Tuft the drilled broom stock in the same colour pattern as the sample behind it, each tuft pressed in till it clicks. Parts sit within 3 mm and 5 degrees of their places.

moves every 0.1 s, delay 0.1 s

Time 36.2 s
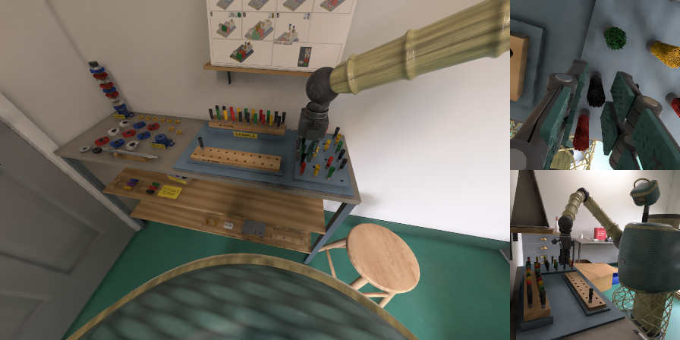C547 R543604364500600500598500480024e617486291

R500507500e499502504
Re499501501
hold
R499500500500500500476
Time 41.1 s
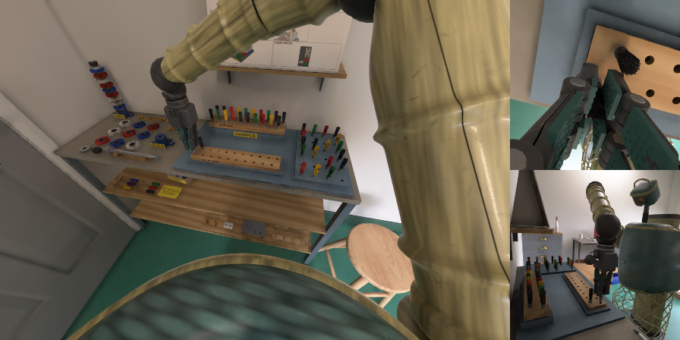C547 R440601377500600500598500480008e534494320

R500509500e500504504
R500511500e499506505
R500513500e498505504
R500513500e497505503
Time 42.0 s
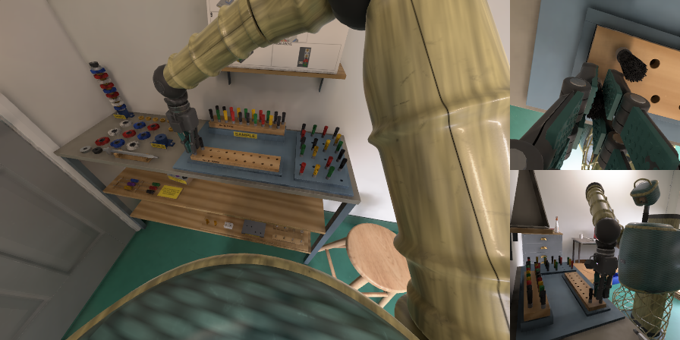C547 R439605377500600500598500480008e533496322

R500500500
R500499500
hold
hold
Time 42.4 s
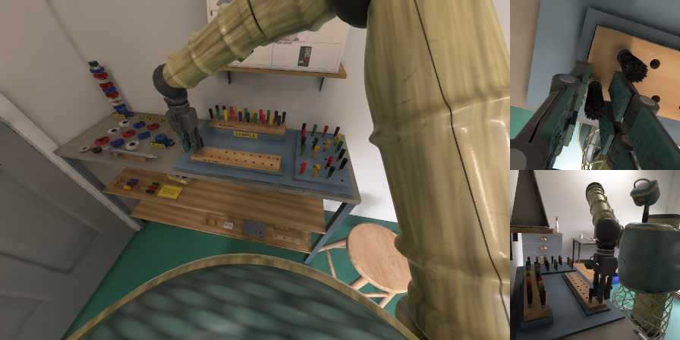C547 R440605377500600500598500480020e534496321

hold
R500491499
R501480499
R502465499e508489492
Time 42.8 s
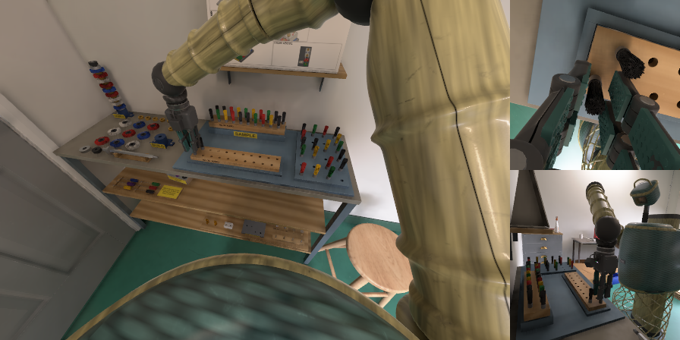C547 R440601377500600500598500480020e534494320

R506457499500500500513e513486490
R522463497e524482488
R538473494e535481488
R549486493e542484489
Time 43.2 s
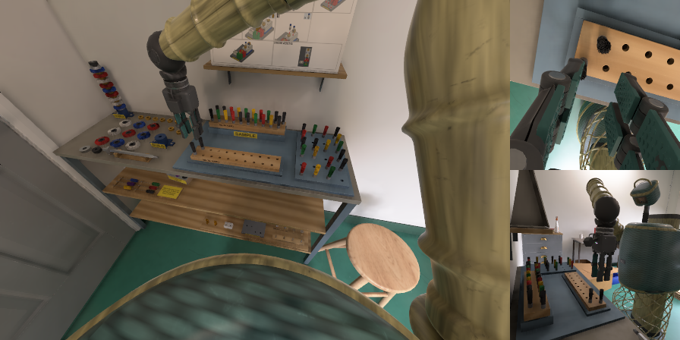C547 R446586376500600501598501480034e541488316

R552496493e544487489
R552501493e543490489
R552503492e542492489
R554505492e542494488
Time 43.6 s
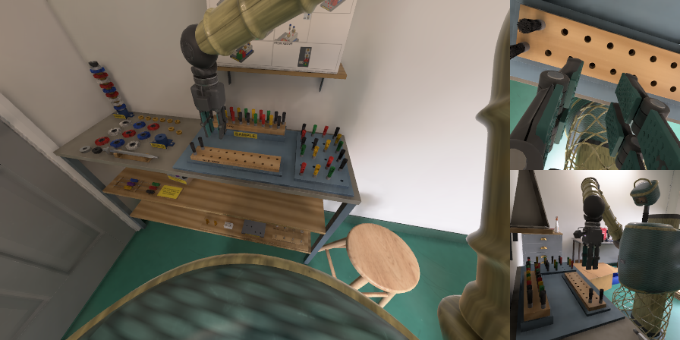C547 R469584373499600501598501480033e560482311

R553504493e541496487
R552504493e541497486
R553504492e541498485
R553504492e540499484
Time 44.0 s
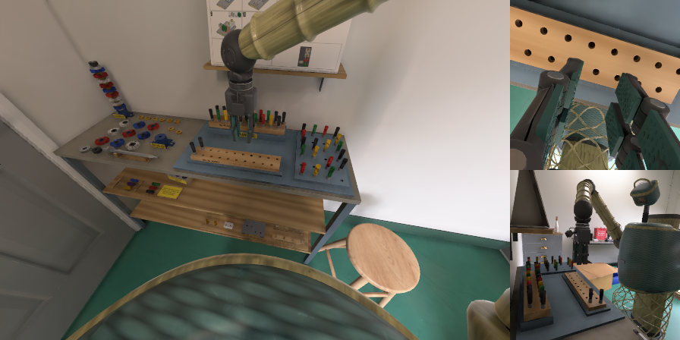C547 R492586370499600500598501480033e579480305

R552504492e540500483
R552504492e539502482
R552504493e539503481
R552503493e538504480
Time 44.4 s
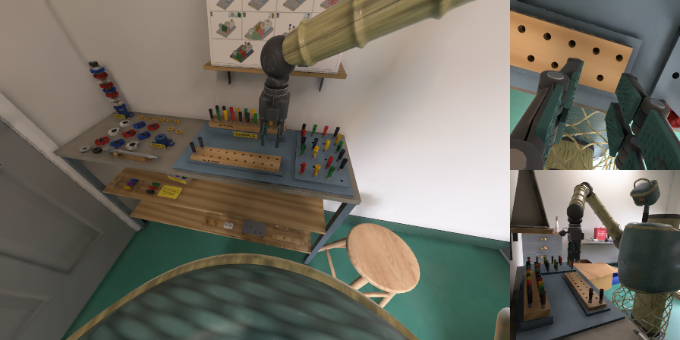C547 R515588366499600500598501480033e598480297

R552503492e537505478
R552504492e537507477
R552504493e536508477
R553504493e536509476
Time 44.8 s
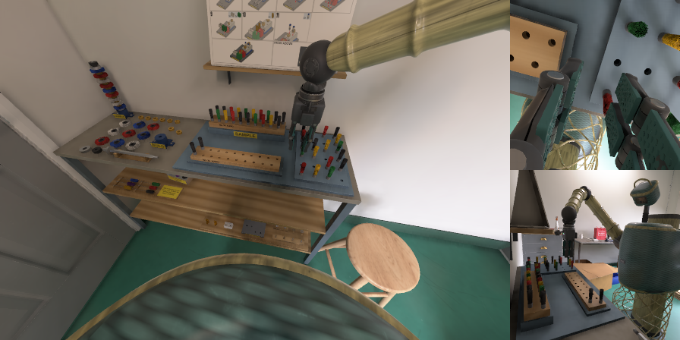C547 R538590363499600500598501480033e615482287

R552504492e535510475
R552504492e533511474
R551505493e531512475
R545506494e527512478
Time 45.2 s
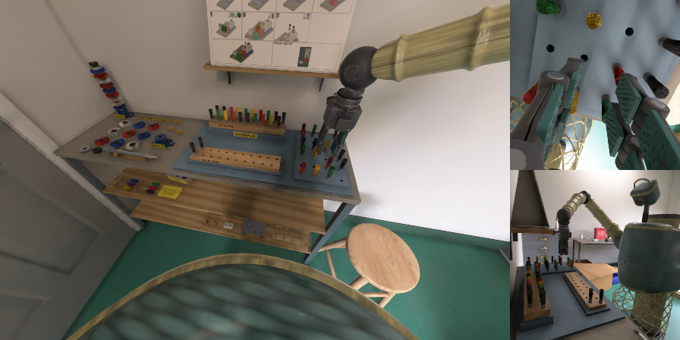C547 R562592360499600500598501480033e632487276

R537506495e521511482
R525505497e514508489
R515505498e508505494
R508505499e503503498
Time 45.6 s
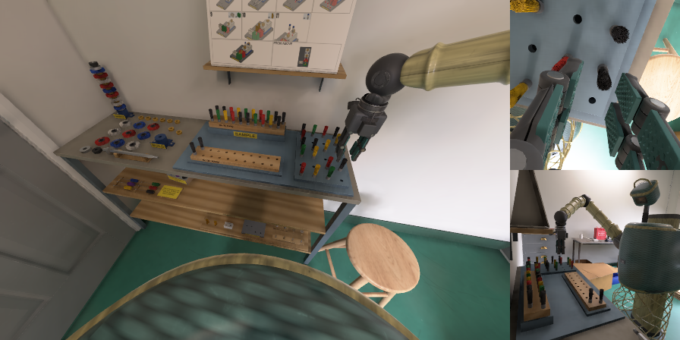C547 R576595358499600500598501480033e642492268

R503504500e500501500
R501501500500500499500e499500501
Re499500501
hold
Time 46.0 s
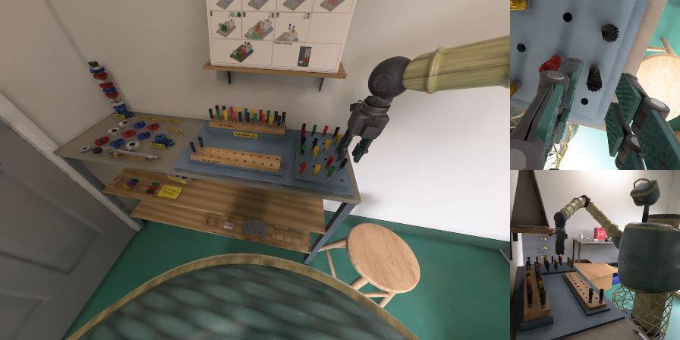C547 R578596357500600500598500480033e643493267

R499500500
hold
hold
R499500500
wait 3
R499509501500500500491
R499519501
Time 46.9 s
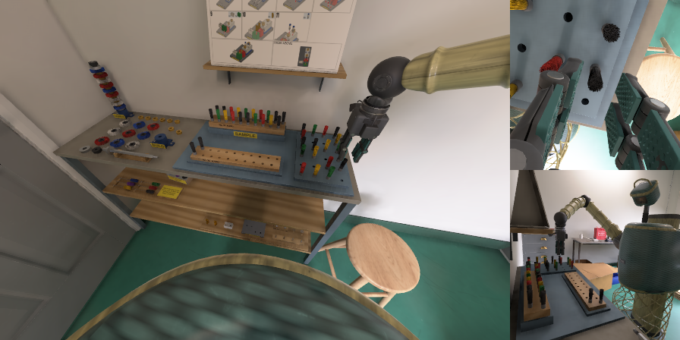C547 R578596357500600500598500480033e643493267

R500524501e501507511
R500522500e502507510
R500515500e501505507
R500507500
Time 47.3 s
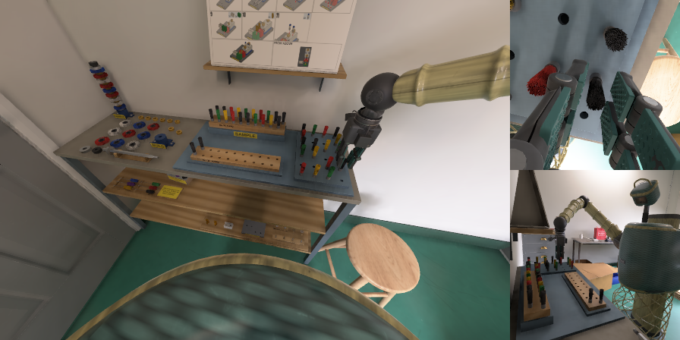C547 R577606358500600500598500480024e643495271

hold
hold
R499500500500500500476
hold
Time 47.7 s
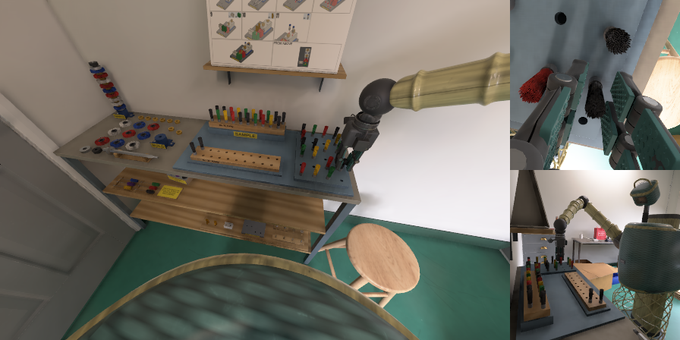C547 R578607358500600500598500480024e643496272

hold
hold
hold
hold
